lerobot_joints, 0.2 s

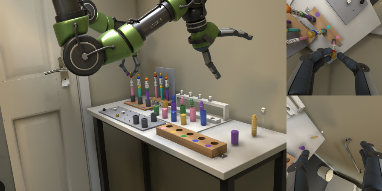R joints 16 2 118 9 -104 13, 579 -348 300, 78 -24 -58, 47 -39 79, 126, tips 0 -75 146, 12 74 147, -12 74 147. L joints 8 44 38 -34 -103 -59, 653 365 167, 1 0 -100, -66 75 0, 12, tips 0 15 145, 12 -14 146, -12 -14 147. Torso joints 779. Base. Camera -174 -952 416, 55 80 -24, 81 -58 -7
{"right_j1.pos": 16.2, "right_j2.pos": 2.1, "right_j3.pos": 117.7, "right_j4.pos": 9.0, "right_j5.pos": -103.8, "right_j6.pos": 13.4, "right_grip.pos": 100, "right_thumb_x.pos": 0.0, "right_thumb_y.pos": -74.9, "right_thumb_z.pos": 145.6, "right_index_x.pos": 11.5, "right_index_y.pos": 73.7, "right_index_z.pos": 146.7, "right_middle_x.pos": -11.5, "right_middle_y.pos": 73.7, "right_middle_z.pos": 146.7, "left_j1.pos": 8.4, "left_j2.pos": 44.0, "left_j3.pos": 37.8, "left_j4.pos": -33.6, "left_j5.pos": -103.3, "left_j6.pos": -58.6, "left_grip.pos": 10, "left_thumb_x.pos": 0.0, "left_thumb_y.pos": 15.3, "left_thumb_z.pos": 145.3, "left_index_x.pos": 11.5, "left_index_y.pos": -14.2, "left_index_z.pos": 146.1, "left_middle_x.pos": -11.5, "left_middle_y.pos": -14.2, "left_middle_z.pos": 146.7, "t1.pos": 779.4, "forward.pos": 0.0, "left.pos": 0.0, "turn_left.pos": 0.0}

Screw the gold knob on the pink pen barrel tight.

{"right_j1.pos": 16.2, "right_j2.pos": 2.1, "right_j3.pos": 117.8, "right_j4.pos": 9.0, "right_j5.pos": -103.8, "right_j6.pos": 13.4, "right_grip.pos": 100, "right_thumb_x.pos": 0.0, "right_thumb_y.pos": -74.8, "right_thumb_z.pos": 145.6, "right_index_x.pos": 11.5, "right_index_y.pos": 73.6, "right_index_z.pos": 146.8, "right_middle_x.pos": -11.5, "right_middle_y.pos": 73.6, "right_middle_z.pos": 146.8, "left_j1.pos": 9.0, "left_j2.pos": 46.2, "left_j3.pos": 34.0, "left_j4.pos": -30.5, "left_j5.pos": -105.8, "left_j6.pos": -51.4, "left_grip.pos": 10, "left_thumb_x.pos": 0.0, "left_thumb_y.pos": 15.1, "left_thumb_z.pos": 145.4, "left_index_x.pos": 11.5, "left_index_y.pos": -13.6, "left_index_z.pos": 146.3, "left_middle_x.pos": -11.5, "left_middle_y.pos": -14.2, "left_middle_z.pos": 146.8, "t1.pos": 779.4, "forward.pos": 0.0, "left.pos": 0.1, "turn_left.pos": 0.0}
